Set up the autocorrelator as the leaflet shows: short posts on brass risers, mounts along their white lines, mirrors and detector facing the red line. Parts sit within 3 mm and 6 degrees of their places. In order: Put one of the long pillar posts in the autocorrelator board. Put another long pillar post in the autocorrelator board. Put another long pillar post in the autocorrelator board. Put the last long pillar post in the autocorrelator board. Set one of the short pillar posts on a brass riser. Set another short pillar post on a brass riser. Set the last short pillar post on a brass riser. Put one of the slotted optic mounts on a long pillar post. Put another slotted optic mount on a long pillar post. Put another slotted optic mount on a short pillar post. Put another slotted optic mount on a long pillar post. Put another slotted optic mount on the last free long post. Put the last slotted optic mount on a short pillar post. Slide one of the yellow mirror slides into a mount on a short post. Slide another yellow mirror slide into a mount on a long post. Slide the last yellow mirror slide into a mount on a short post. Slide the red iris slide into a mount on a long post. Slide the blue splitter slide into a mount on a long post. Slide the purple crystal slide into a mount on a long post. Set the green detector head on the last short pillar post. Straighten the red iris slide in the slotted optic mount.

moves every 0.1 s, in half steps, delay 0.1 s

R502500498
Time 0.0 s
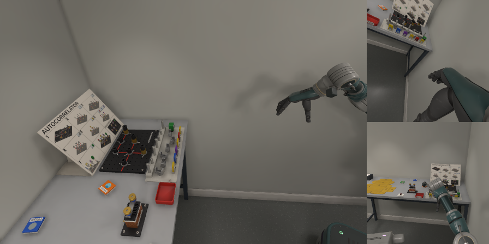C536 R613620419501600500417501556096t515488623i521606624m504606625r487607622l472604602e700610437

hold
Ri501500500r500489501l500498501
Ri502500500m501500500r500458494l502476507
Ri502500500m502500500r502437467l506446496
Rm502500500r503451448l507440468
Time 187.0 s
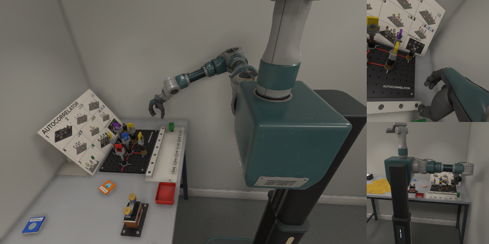C536 R458646470500600500412500548045t515517624i524577625m507577625r490540566l478540559e558569468

R564548520500454500500l501500500
R542548514502460500500
R525542508502466500500
R510526501502480500500
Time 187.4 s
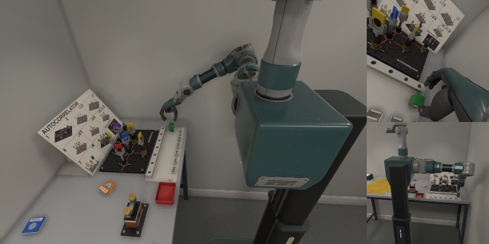C536 R472656475500600500402501517045t515517624i524577625m507577625r490540566l479539560e567566466

R504508500
hold
hold
hold
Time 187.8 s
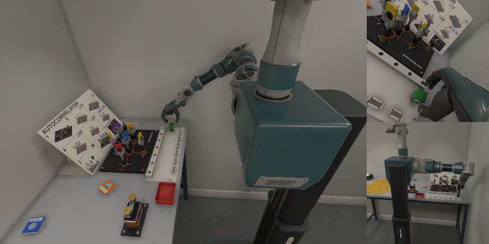C536 R473659476500600500400500509045t515517624i524577625m507577625r490540566l479539560e566566466

hold
R499498494
R497500492
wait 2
R502498496
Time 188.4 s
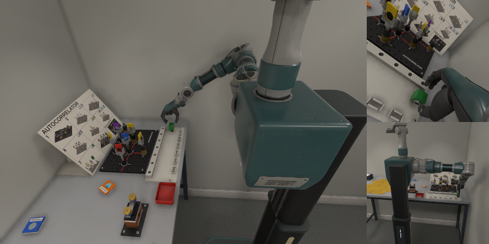C536 R473660476500600500400500508045t515517624i524577625m507577625r490540566l479539560e566566466

hold
R502506496
R502520496
R502528496t500505500i500495500m500495500
R502526496
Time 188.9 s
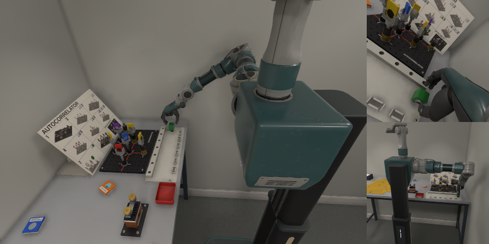C536 R473662476501600500400501509044t515517624i524576625m507577625r490540566l479539560e565567466

R502518496i500495500m500495500
R502508496500498500500t500504500i500495500m500495500
Ri500495500m500495500
R502498496t500504500i500495500m500495500
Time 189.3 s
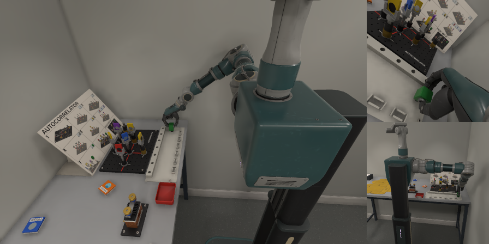C536 R473666476501600500400501508032t515523624i524569625m507569625r490540566l479539560e562567467

Rt500499500i500498500m500495500
Rt500503499m500499499
Rt501508498i499498499m500498498r500500498l500500498
Rt501513497i499495498m500496498r500500497
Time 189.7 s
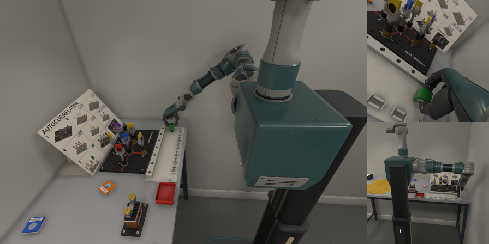C536 R473666476501600500400501508030t515523624i524567626m507567625r490540566l479539560e562567467

R499486494500506500500t501511498l501500497
R493466495500516500500r500500497
R479448492500528500500r500500497l501501497
R457440490500542500500r500500497
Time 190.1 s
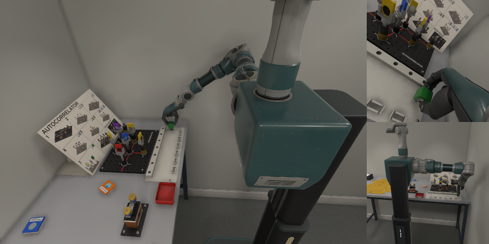C536 R472661476501600500401501515028t515524624i523567625m507567625r490540562l479539556e564567467

R435440490500552500500r500500497l500500498
R415444490500556500500r500501497l500500498
R405452489500554500500
R400458487500552500500t500510498i500495499m499495498r500501498l500501498e396514506
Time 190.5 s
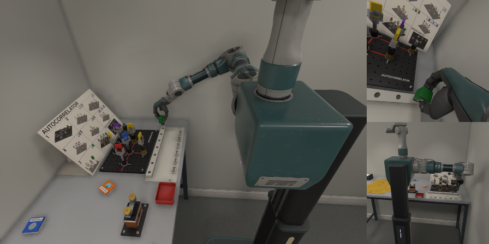C536 R460651474501600500411501545028t515524624i523567625m507567625r490540559l479540554e558569468

R400464487500552500500e383506499
R400468487502552500500e378500489
R401472489502552500500r500501498l500501499e373500478
R400476487502552500500e366502464
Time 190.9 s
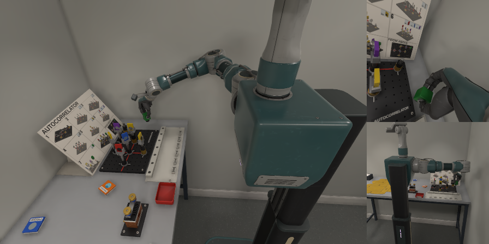C536 R439644473501600500434501575028t515524624i524567625m506567625r490541557l478541552e534571467

R402480487500552500500e367506452
R402484487500554500500e368508438
R411492488502554500500e368510424
R421494489502552500500
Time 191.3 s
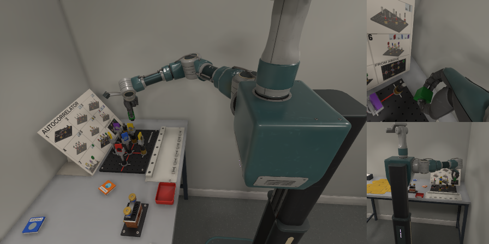C536 R415640470502600499471501596028t515524624i524567625m506567625r490542556l478542551e507571458

R441504491502548500500
R463516493502544502500
R484518496502532502500
hold
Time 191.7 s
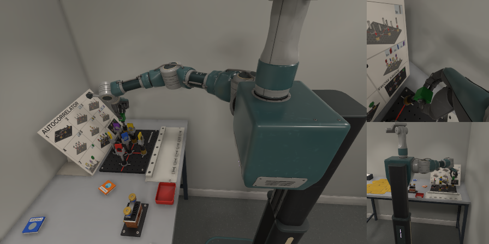C536 R403641469502600500501500600028t515524624i524567625m506567625r490542556l478542551e486575441

R504500500
hold
hold
hold
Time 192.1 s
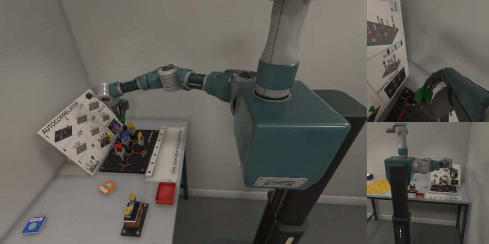C536 R403642469501600500508500600028t515524624i524567625m506567625r490542556l478542551e483576438

R502498498500500500500
R504500500498500502500
R504502502496500502500
R504504502
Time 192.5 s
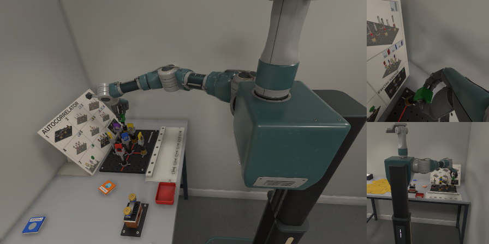C536 R403643469501600500508500600028t515524624i524567625m506567625r490542556l478542551e483576438

R504506500
R504506496500500502500
R504506496
R504508496
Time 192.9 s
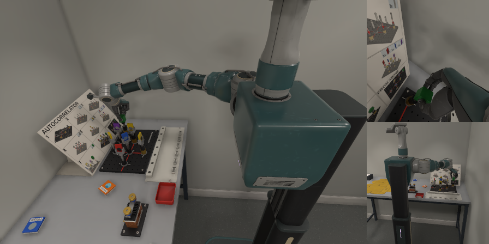C536 R403644470500600499508501600028t515524624i524567625m506567625r490542556l478542551e484577438

R502508496
R502506496
R502506496
hold
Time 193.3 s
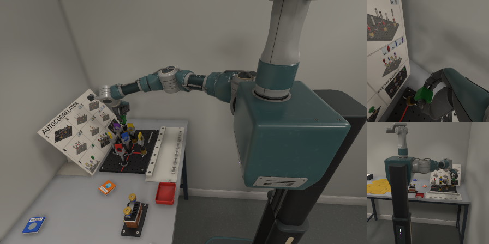C536 R403646470500600499508501600028t515524624i524567625m506567625r490542556l478542551e483578438

hold
R504500498
hold
Rt501508498i499496499m500497499r500501500
Rt500503500i500499500m500499500
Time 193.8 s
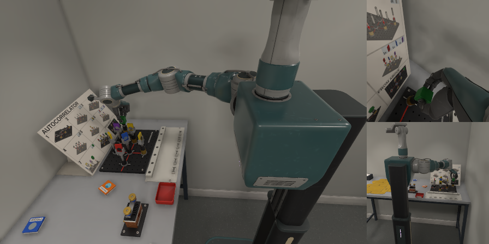C536 R403647470500600499508501600028t514524624i524567625m506567625r490542556l478542551e483578438

R502500498500502500500t500499500i500501500m500501500r500499500
Rt500499500i500501500m500501500r500499500
R504498496t500498500i500502500m500502500
Rt500498500i500503500m500502500
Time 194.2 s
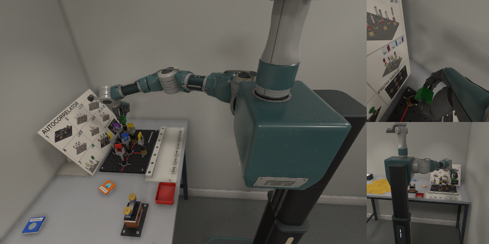C536 R403647470500600499509501600030t514523624i524568625m506568625r490542556l478542551e483579437

R504492498500498500500t500498500m500502500
R502470498500492500500t500493500i500508500m500508500r500499502l500499501
R502444496500482500500t501488500i500513500m500513500r500499506l501498505
R509420491500464500500m500512500r500499505l500499504e539456547
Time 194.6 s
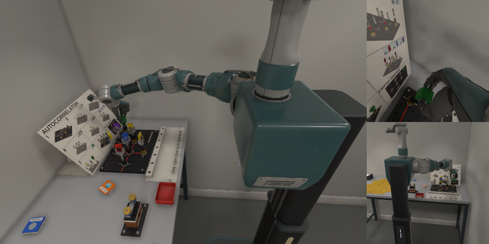C536 R402646470500600499508501600036t514521624i524571625m506571625r490542556l478542551e484578438

R519408486500446500500l500499503e562446564
R530410481500436500500r500500502l500500502
R536418477500432500500
R536428473500430500500r500500502l501500502
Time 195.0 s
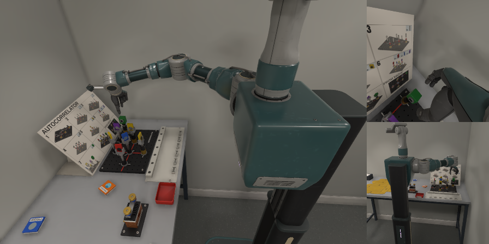C536 R405628468501600499472501596059t515509624i524584625m506584625r490540562l478540556e496568451

R537436470500430500500r500500502
R540446472500430500500l500500502
R540454474500430500500r500500502e573490531
R538462474500428502500
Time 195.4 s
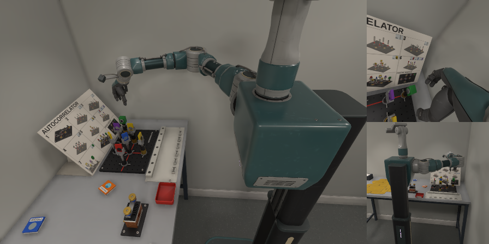C536 R413615462501600499429501570060t515509624i524584625m506584625r491540564l479540558e513564461

R536472475500428502500
R528488479502430500500l501499501
R521500486502434500500
R511504491500458500500
